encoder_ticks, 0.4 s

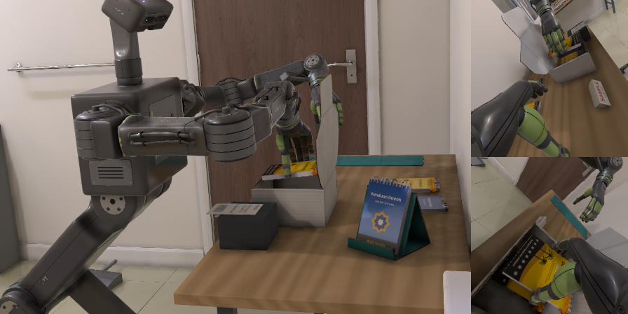R joints 91 16 -84 103 91 -58 -6, 386 111 122, 10 1 -100, -4 100 0, 95, tips 20 -1 126, 21 110 122, 4 109 125, -12 108 122, -28 110 99. L joints 42 79 -25 82 123 -90 -67, 412 436 143, 5 -16 -99, -34 93 -17, 96, tips 15 18 120, 21 -111 121, 4 -112 122, -13 -112 118, -28 -110 98. Torso joints 323. Base. Camera 716 -1463 539, -28 93 -23, 96 27 -7
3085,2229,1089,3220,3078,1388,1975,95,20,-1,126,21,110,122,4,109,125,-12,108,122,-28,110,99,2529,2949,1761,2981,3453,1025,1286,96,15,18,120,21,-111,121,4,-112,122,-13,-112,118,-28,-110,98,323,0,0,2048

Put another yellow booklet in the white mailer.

3027,2231,1031,3211,3019,1449,1956,81,18,23,127,20,105,124,5,99,126,-11,98,124,-28,110,98,2514,2948,1773,2982,3450,1028,1283,96,16,18,120,21,-112,120,4,-112,122,-12,-113,118,-28,-109,98,326,0,0,2048
